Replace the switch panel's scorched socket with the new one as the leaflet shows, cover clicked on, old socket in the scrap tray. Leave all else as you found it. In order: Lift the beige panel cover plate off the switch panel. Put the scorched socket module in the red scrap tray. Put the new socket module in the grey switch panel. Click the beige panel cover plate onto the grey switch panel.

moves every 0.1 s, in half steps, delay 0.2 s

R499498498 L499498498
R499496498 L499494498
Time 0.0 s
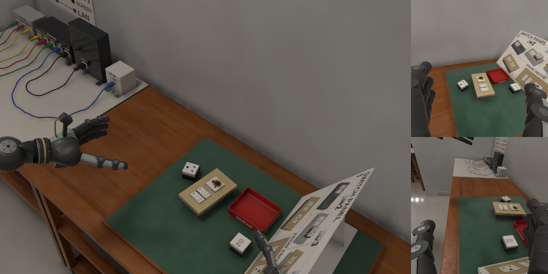C545 R531708360441526576574481564126t500425645i523574647m500574647r477574647e553723242 L453686426586527543545497411126t500576645i523426647m500426647r477426647e338717391

R499486498e501488502 L498486496e500486500
R501474497e500474500 L498474496e500476500
R500462496e500464500 L498464496e500464500
R498456496e501460502 L501454497e499454503
R499448498e500456504 L501448497e500448504
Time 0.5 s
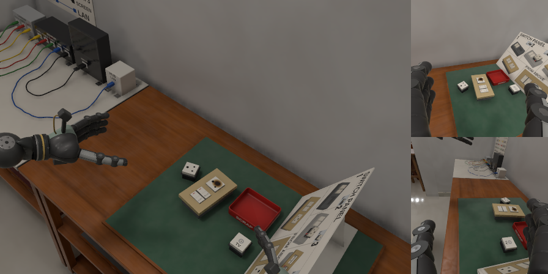C545 R531704360441526576574481564126t500425645i523574647m500574647r477574647e553720242 L453683426586527543545497411126t500576645i523426647m500426647r477426647e338714391

R499448498e500454504 L499448498e500450504
R499454498e501456502 L498454496e501454502
R498460496e500458500 L498456496e500458500
R500454496e501456502 L500454496e500454500
R501454497e501456502 L501454497e498454501
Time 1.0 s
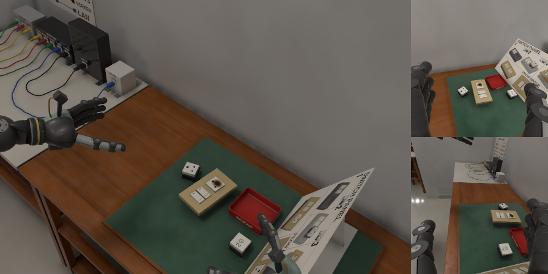C545 R531691360441526576574481564126t500425645i523574647m500574647r477574647e553708242 L453670425586527543545497411126t500576645i523426647m500426647r477426647e338702392

R499458498e501458502 L499458498e500458500
R499460498e501460502 L499458498e500460500
R499458498e501460502 L498456496e500458500
R498456496e501460502 L498456496e500456500
R498458496e501460502 L500460496e500460500
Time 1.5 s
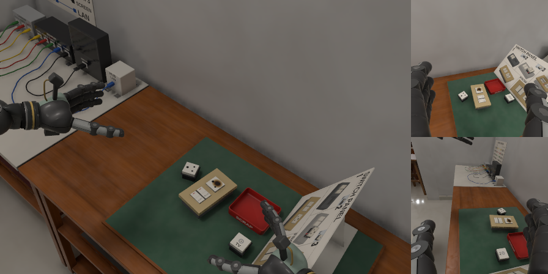C545 R531680360441526576574481564126t500425645i523574647m500574647r477574647e553697242 L453658426586527543545497411126t500576645i523426647m500426647r477426647e338690392

R499460498e498460501 L501460497e500460500
R501458497e499458503 L499456498e500458500
R501456497e501456502 L499454498e500456500
R498458496e500458500 L498458496e499458498
R498466496e499462498 L498466496e500466496
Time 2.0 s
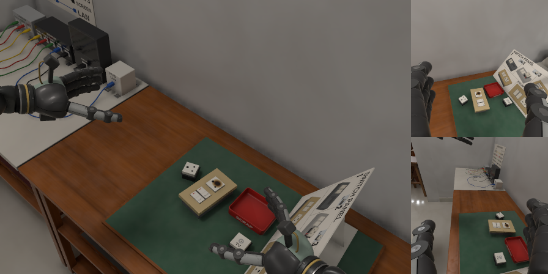C545 R531668360441526576574481564126t500425645i523574647m500574647r477574647e553686242 L453647426586527543545497411126t500576645i523426647m500426647r477426647e338679392

R498478496e499474498 L498478496e500478496
hold
hold
hold
R501496497
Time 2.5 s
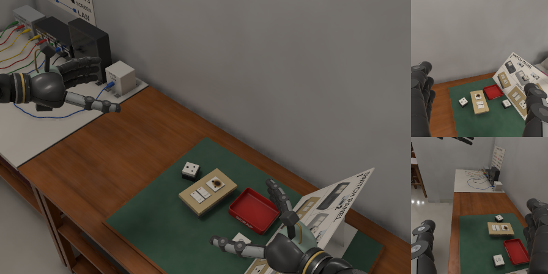C545 R531663360441527576574481564126t500425645i523574647m500574647r477574647e553678242 L453642425586527543545497411126t500576645i523426647m500426647r477426647e338672391

hold
B500501500
B502508500
B505521500
B508536500
B510548501
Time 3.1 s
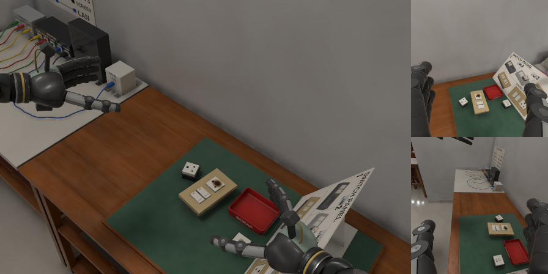C545 R531663361441526576574481564126t500425645i523574647m500574647r477574647e552678243 L453641426586527543545498411126t500576645i523426647m500426647r477426647e337672392

B512555501
B512556501
B511553501
L503494489 B509544500
B507533500
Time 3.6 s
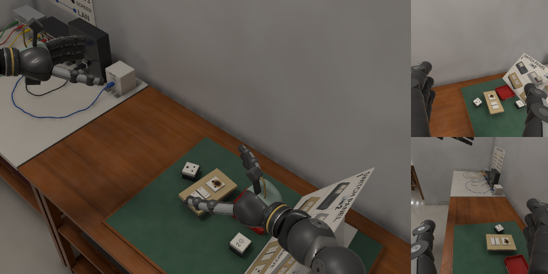C545 R517663385441527576574481564126t500425645i523574647m500574647r477574647e540678266 L439642450586527543546497411126t500576645i523426647m500426647r477426647e324672414

B504517500
hold
hold
hold
hold
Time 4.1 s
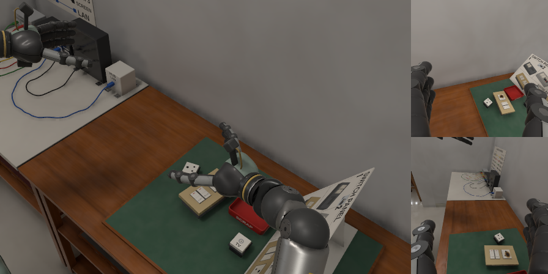C545 R509663398441527576574481564126t500425645i523574647m500574647r477574647e532678278 L432642463586527543546497411126t500576645i523426647m500426647r477426647e317671428

hold
hold
hold
hold
hold
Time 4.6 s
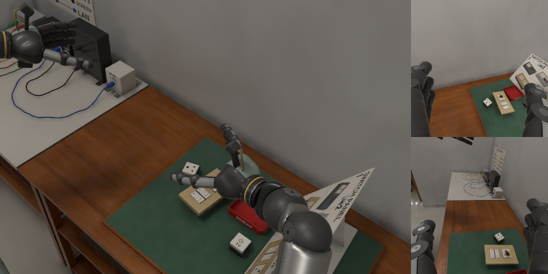C545 R510663397441527576574481564126t500425645i523574647m500574647r477574647e532678279 L432642462586527543546497411126t500576645i523426647m500426647r477426647e317672427

Ri500502499r500502499
Ri500510496r500510496
Ri500517491r500517491
Ri500515492r500515492
Ri500516490r500516490
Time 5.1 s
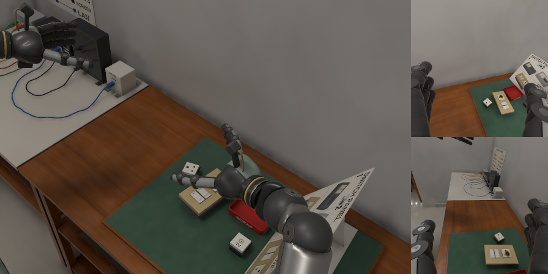C545 R510663397441526576574481564126t500425645i523577646m500574647r477577646e532678278 L432641462586527543546497411126t500576645i523426647m500426647r477426647e317672427

Ri500515489r500515489
hold
hold
Ri500503497r500503497
Li500498499r500498499
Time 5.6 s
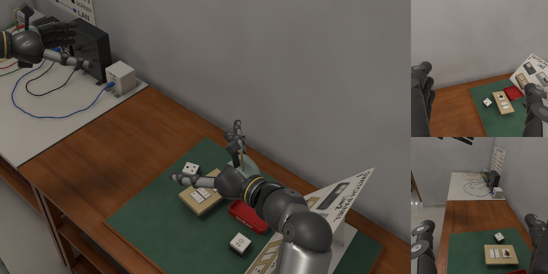C545 R510663397441526576574481564126t500424645i523600631m500574647r477600631e532678278 L432641462586527543546497411126t500576645i523426647m500426647r477426647e317672427

Li500491496r500491496
Ri500504497r500504497 Li500483491r500483491
Li500481489r500481489
Ri500502498r500502498 Li500481487r500481487
Li500486490r500486490
Li500492494r500492494
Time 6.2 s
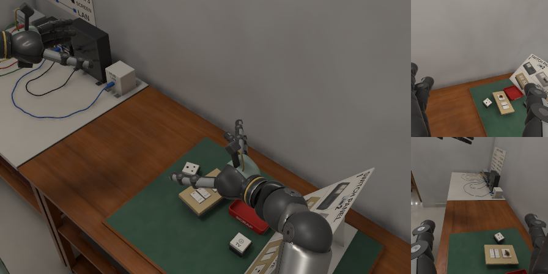C545 R510663397441526576574481564126t500424645i523602629m500574647r477602629e532678278 L432641462586527543546497411126t500576645i523409637m500426647r477409637e317672427

hold
hold
R499508503497504499500t500503500m500497500 L506506499491498496500t500496500m500504500
R500518509495510498500t500507500m500493500 L514514501479496491500t500493500m500507500
R498532517490518499500t500510500m500491500 L528526505461492482500t500490500m500510500
R499544523485524497500t500508500m500495500 L539536509446490475500t500490500m500510500
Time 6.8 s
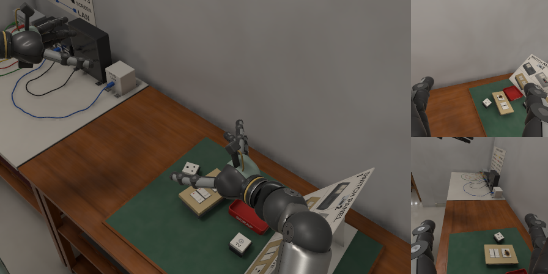C545 R510663397442527577575481564126t500425645i523602629m500573647r477602629e532678279 L433642462586527543546494411126t500575645i523398630m500427647r477398630e317672427

R499552528485530497500t500509502i500498502m500486503r500498502 L546544509435488472500t500491500m500510500
R501556531487532498500t500497500i500501500m500500499r500501500 L550546512428486473500t500492500m500510500
R501558531490534499500t500499499m500499499 L550548512428484473500t500494500m500511500
R501556531491536500500t500501498m500502498 L549548510428484473500t500494500m500511500e505476513
R498558530493536499500t500504499 L550548509427484474500t500494499m500504500e509474518
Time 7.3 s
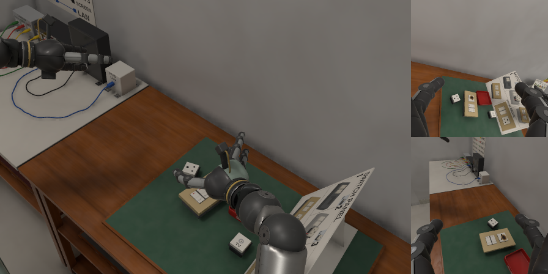C545 R511676405461538584587487547106t500436646i523602630m500559648r477602630e530683279 L444653465588529537547442433100t500561646i523398630m500443647r477398630e318671429

R499558532496536500500t500515502i500499501m500476501r500499501 L551548511425484475500t500493499m500504500e512466523
R499562532494538501500t500501500i500501499m500500499r500501499 L552548513426484476500t500492499e519466526
R500562534495538503500i500501499m500505499r500501499 L550548512426484476500t500499500m500508500e528480526
R501558536497536504500 L548546513427484478500t500487500i500503503m500527496r500503503e542522523
R501562536496536505500 L551548511425484479500t500501500i500499499m500500499r500500499
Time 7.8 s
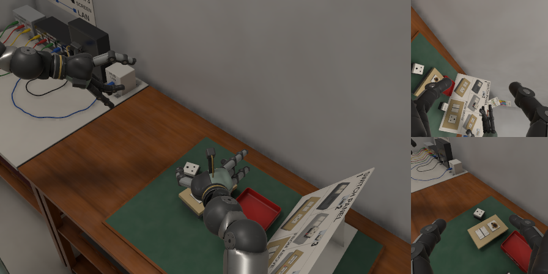C545 R512693415490544589598490516090t500442646i523602630m500549648r477602630e524693282 L458667469590532529534406495082t500552645i523398630m500452647r477398630e321664434

R501562536496538505500 L553546510424484482500t500498500i500499499m500492500r500499499
R499562537496538505500e460536535 L553546510425484483500t500498499m500489501
R499562537496538505500e464528538 L552546508425484483500t500499500m500494501
R501562536496538505500e469520544 L552548508423482484500
R501564536496538505500e476510552 L550548509424482486500t500501500m500498500
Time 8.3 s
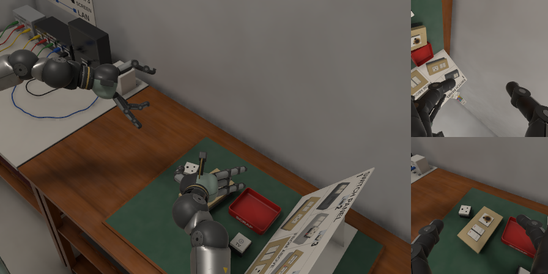C545 R513710425518548586598495482106t500438645i523601630m500561646r477601630e514704290 L472680473592532521513423563073t500548645i523398629m500457646r477398629e336678438

R502562538496538505500e483496561 L550546509424482489500
R500562538497538504500e486486571 L548546506423482492500
R502562538501540502500e484480579 L547544502423480492500
R502562538503540501500e478478585 L545544499422480494500
R504558537504536498500e466480584 L541542496423480496500
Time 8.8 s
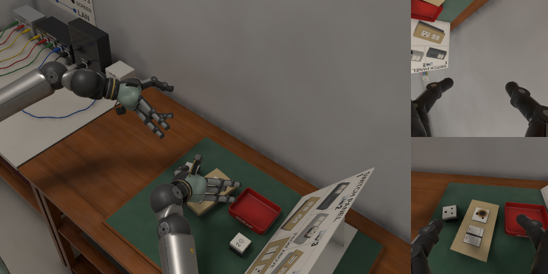C545 R514728435543554573587498450106t500437645i523601630m500561646r477601630e507706305 L486693476594533512493484598075t500548645i523397629m500454647r477397629e354693436

R507556530504528498500e461488571 L542542493422478499500
R511550524504518498500 L538542491421476502500
R511538517 L535538485424474502500
R509528509502502499500 L533536482425474504500
R505514502 L532536480423472505500
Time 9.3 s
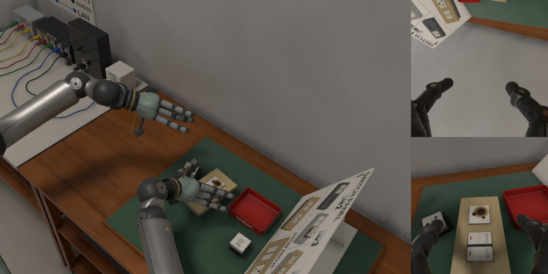C545 R516744444562552559569500427106t500437645i523601630m500561646r477601630e499702323 L498706476593536505474555580076t500548645i523397629m500454647r477397629e370701432

R502504499500500500500 L532534480424472507500
L532536478425472509500
L530536479425468509500
L530536479427466508500
L530536479428468509500
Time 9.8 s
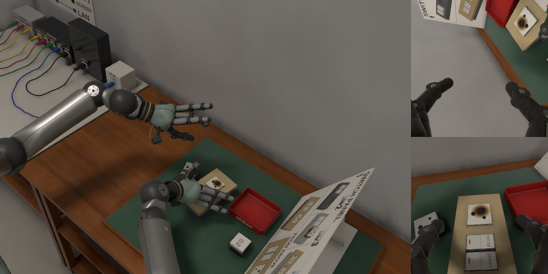C545 R517748446563552558568500427106t500437645i523601630m500561646r477601630e497703325 L507717471590543500458589516076t500548645i523397629m500454647r477397629e384706427

L530536479426466510500
L532536478427464512500
L532534478430464513500
L528532480434466513500
L527532483447470511500
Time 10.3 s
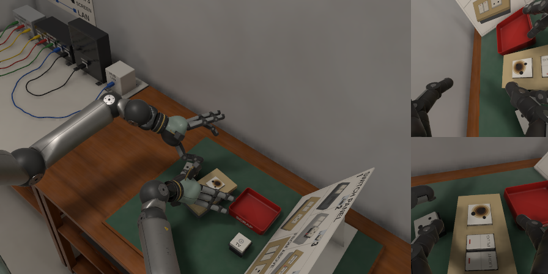C545 R517748446563552558568500427106t500437645i523601630m500561646r477601630e497703325 L515728466587550496457570443076t500548645i523397629m500454647r477397629e397708421

L526530486456474508500
L524524489475484504500
L520518494490494503500
L511508494
L503502496
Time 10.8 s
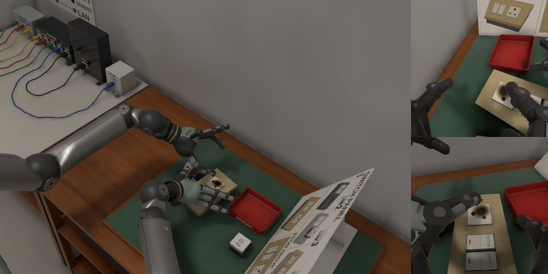C545 R517748446563552558568500427106t500437645i523601630m500561646r477601630e497703325 L523737463584554493472532410076t500548645i523397629m500454647r477397629e407707416

hold
hold
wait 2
R500496496 L498496496
L498494496
hold
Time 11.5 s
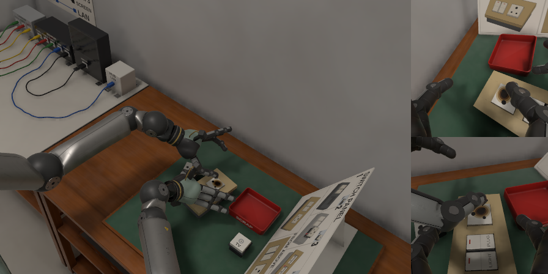C545 R517748446563552558568500427106t500437645i523601630m500561646r477601630e497703325 L524738462584554493472531409076t500548645i523397629m500454647r477397629e409706416

hold
hold
R499510498500502500500 L500514500
R499524498 L499528503
R499532498e471514509 L499538503500498500500
R499530498502502499500 L499536503
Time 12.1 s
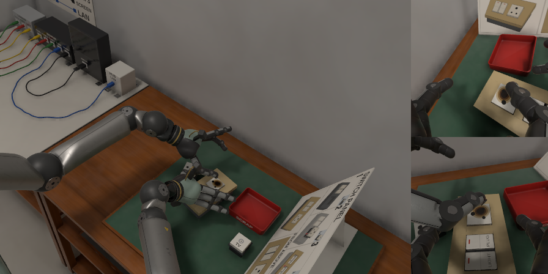C545 R517749446563552558568500426106t500437645i523601630m500561646r477601630e496703325 L524739462584554493472531409076t500548645i523397629m500454647r477397629e409706416

R498530496 L498536496500500500500
R499524498 L498530496
R501514497 L500518496
hold
hold
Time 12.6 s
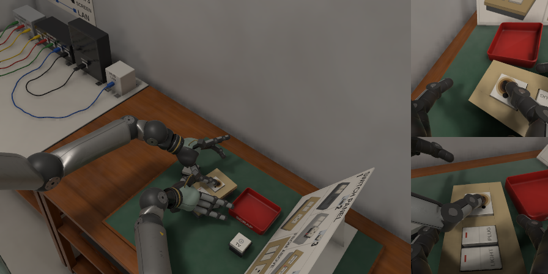C545 R517757446564551557567500425106t500437645i523601630m500561646r477601630e490706327 L524748463584554493472531409075t500547645i523397629m500454647r477397629e409706416

Lt500502500
hold
Lt500503501
Rt500504500m500496500
Rt500506500m500494500
Rt500505500m500494500 Lt500503500
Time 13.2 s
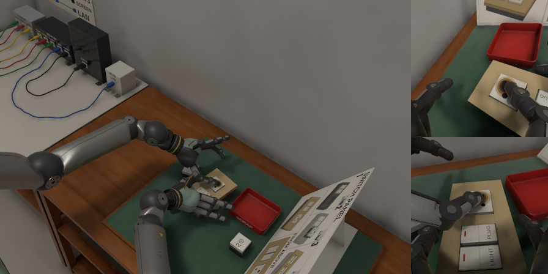C545 R517758446564551557567500425106t500438645i523601630m500561646r477601630e490706327 L524749463584554492472530409074t500546645i523397629m500454647r477397629e409705417

Rm500494500 Lt500504500
Rm500494500
Rt500502500m500494501
Rt500503500m500499501 Lt500504500
Rt500499500m500498501
Rt500514501i500499500m500475499r500499500
Rt500530499i500497503m500453491r500497503 Lt500505500
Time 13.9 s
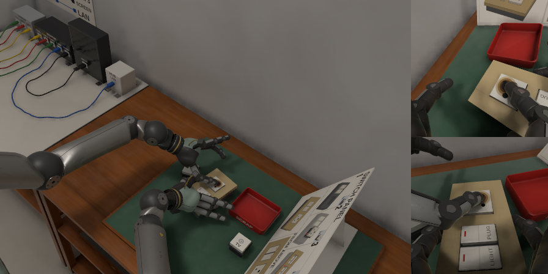C545 R517758446564551557567500425092t500443645i523601630m500553647r477601630e490706327 L524749463584554492472530409075t500547645i523397629m500454647r477397629e409705417

Rt500542494i500494505m500440480r500494505
R499500498i500494505m500441481r500494505
Rt500542493i500494505m500440480r500494505 L498512496
Ri500495504r500495504 L498516496
R499496498i500496503r500496503 L500518496
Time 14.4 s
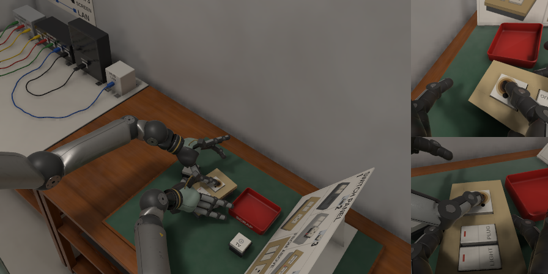C545 R517758446564551557567500425087t500445645i523594636m500550647r477595636e490706327 L524749463584554492472530409075t500547645i523397629m500454647r477397629e409705417

R499492498 Lt500505500
R499488498
R499482498 L497518495
R499482498
R501492497
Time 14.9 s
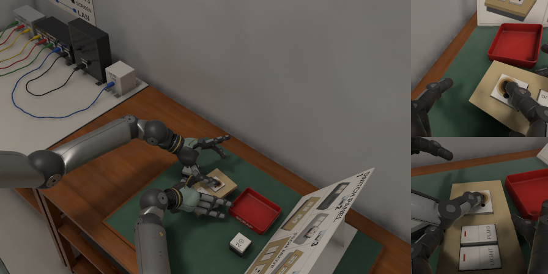C545 R517757446564551557567500425087t500446645i523590640m500550647r477590639e490706327 L524749464584554492472529408076t500548645i523397629m500454647r477397629e410705417

hold
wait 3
R502500499
hold
R502500499 Lt500505501
hold
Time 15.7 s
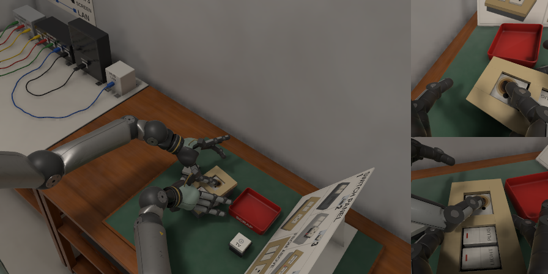C545 R517755446564551557567500425087t500446645i523590640m500550647r477590639e491706327 L524749464584553492473529408076t500548645i523397629m500454647r477397629e410705417

hold
L500504496503500501500t500502500m500502500
R502496499 L498490496t500497500m500505500
R502482499 L494470497502500499500t500493500
R501464493 L487450498t500491500m500505500
R505454475 L476432497500496500500t500497500m500505500
R508452455e545496462 L467428493497488504500t500497500e487520484
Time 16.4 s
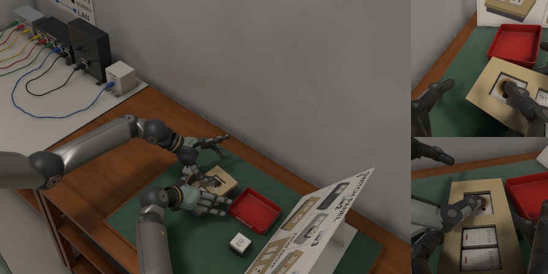C545 R517755446564551557567500426087t500446645i523590640m500550647r477590639e492706326 L524747464584554492472529408070t500546645i523397629m500458647r477397629e409706417

R515454431e559496441 L478454485492476507500t500496499i500501501m500507499r500501501
R519454413500498500500e563494427 L494486476487462509500t500484497i500504504m500522495r500505504
R522454402e563492418 L502504474484454509500t500498500i500500499m500500501r500501500
R522454402e557486419 L504510473485454506500i500499499m500494501r500499499
R520454403e550482421 L504514473486452503500t500506501
